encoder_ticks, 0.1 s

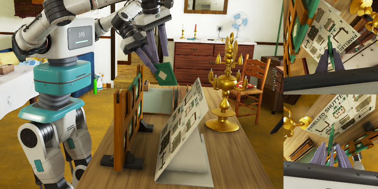R joints 117 27 -95 66 -64 89 74, 569 -118 364, 14 27 -95, -50 -81 -31, 38. L joints 121 8 -105 102 -112 66 -116, 541 -76 302, 72 -19 -67, 51 81 31, 17. Torso joints 386. Base. Camera 914 -1184 546, -35 89 -29, 93 37 3
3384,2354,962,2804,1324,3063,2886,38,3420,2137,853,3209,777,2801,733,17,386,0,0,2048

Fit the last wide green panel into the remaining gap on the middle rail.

3377,2354,960,2808,1321,3055,2888,38,3420,2138,853,3209,776,2801,734,0,386,0,0,2048
